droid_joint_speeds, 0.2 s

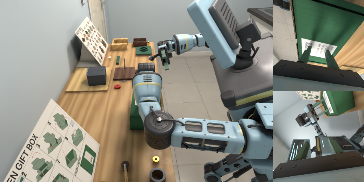R joints 122 84 -103 99 0 82 6, 409 -323 192, -12 99 -1, -24 -4 -97, 64. L joints 117 6 -80 87 88 -81 -3, 490 -104 94, 6 -31 -95, 99 11 2, 47. Torso joints 392. Base. Camera 372 759 729, 16 -82 -56, -99 -16 -4

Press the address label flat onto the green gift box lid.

[0.00, 0.00, 0.00, 0.00, 0.00, 0.00, 0.00, 0.42, -0.01, 0.02, 0.00, 0.02, 0.00, 0.00, 0.00, 0.29, 0.000, 0.000, 0.000, 0.00]
